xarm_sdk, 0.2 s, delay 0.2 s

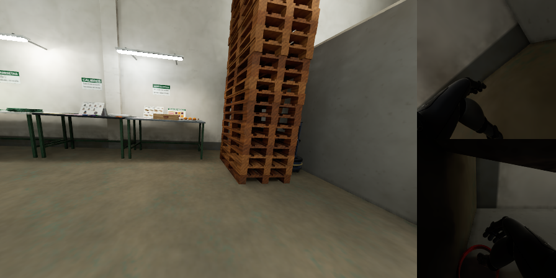R 701 -256 69, 48 -72 -51, 88 34 34, 37, tips 15 21 124, 21 73 126, 4 73 125, -12 73 122, -27 75 109. L 777 148 134, 44 -3 -90, -89 7 -44, 96, tips 15 12 123, 21 -106 124, 4 -106 125, -13 -107 122, -28 -104 102. Base. Camera -2301 1930 939, 97 -17 -17, -16 -99 6
right.set_servo_cartesian([701.4, -256.4, 69.3, 146.2, 52.1, 83.4])
right.set_gripper_position(324)
right.move_thumb(14.7, 21.1, 124.4)
right.move_index(20.9, 72.6, 125.7)
right.move_middle(3.7, 72.7, 125.1)
right.move_ring(-12.4, 72.6, 122.1)
right.move_little(-27.4, 75.1, 109.2)
left.set_servo_cartesian([777.1, 147.7, 134.1, -153.8, 0.0, -94.2])
left.set_gripper_position(850)
left.move_thumb(15.0, 12.0, 123.1)
left.move_index(21.1, -105.7, 124.2)
left.move_middle(4.0, -106.2, 125.3)
left.move_ring(-12.5, -106.9, 121.6)
left.move_little(-28.1, -104.4, 102.2)
base.move(0.0, 0.0, 0.0)

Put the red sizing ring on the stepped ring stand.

right.set_servo_cartesian([701.3, -256.3, 69.7, 146.1, 52.1, 83.4])
right.set_gripper_position(323)
right.move_thumb(14.8, 21.1, 124.5)
right.move_index(20.9, 72.2, 125.2)
right.move_middle(3.7, 71.9, 125.1)
right.move_ring(-12.4, 72.5, 122.1)
right.move_little(-27.3, 74.8, 109.4)
left.set_servo_cartesian([777.0, 147.7, 134.6, -153.7, 0.1, -94.2])
base.move(34.9, 0.1, 0.2)
